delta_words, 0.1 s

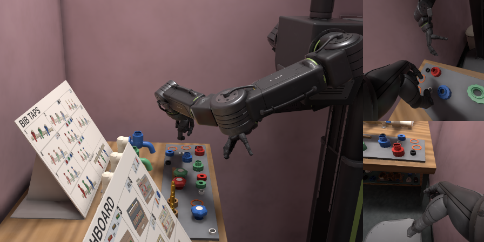R 231 595 1328, 8 84 -53, -88 31 36, 81, tips 13 -10 103, 18 89 104, 3 90 105, -11 90 102, -24 88 86. L 26 486 1212, 0 100 0, -46 0 -89, 18, tips 14 -19 91, 14 -61 92, 5 -37 62, -9 -34 56, -18 -33 50. Camera 570, 1 33 94, 100 -3 0

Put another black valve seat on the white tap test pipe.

R right 0 tipaway 0 L right 32 down 21 away 57 cw 10 open 1t500500500i500500500m500500500r500500499l500500499
